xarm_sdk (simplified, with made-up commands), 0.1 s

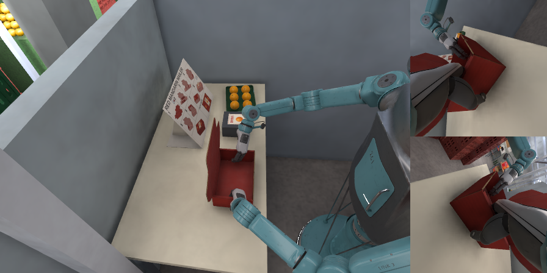R 598 -195 25, 37 3 -93, -1 100 3, 12, tips 15 36 123, 21 63 126, 4 63 126. L 597 55 24, 38 -3 -93, 0 100 -3, 14, tips 15 -38 121, 18 -67 125, 5 -67 126. Base. Camera 543 503 952, 18 -65 -74, -98 -16 -10
right.set_servo_cartesian([598.4, -194.7, 24.5, 178.0, 22.0, 179.7])
right.set_gripper_position(107)
right.move_thumb(15.1, 35.9, 123.5)
right.move_index(20.6, 62.7, 125.9)
right.move_middle(3.8, 63.3, 125.7)
left.set_servo_cartesian([596.6, 55.3, 24.2, -178.1, 22.1, -179.4])
left.set_gripper_position(120)
left.move_thumb(15.2, -38.4, 121.0)
left.move_index(18.5, -66.9, 124.9)
left.move_middle(4.7, -67.1, 126.2)
base.move(0.0, 0.0, 0.0)

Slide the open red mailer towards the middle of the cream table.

right.set_servo_cartesian([598.5, -194.3, 24.8, 178.0, 22.0, 179.7])
right.set_gripper_position(368)
right.move_thumb(15.1, 17.9, 124.5)
right.move_index(20.6, 79.7, 124.9)
right.move_middle(3.8, 77.3, 125.7)
left.set_servo_cartesian([596.5, 55.0, 24.3, -178.0, 22.1, -179.4])
left.set_gripper_position(273)
left.move_thumb(15.2, -25.5, 124.0)
left.move_index(20.5, -72.9, 124.9)
left.move_middle(4.7, -70.1, 125.2)
base.move(0.0, -0.1, 0.0)
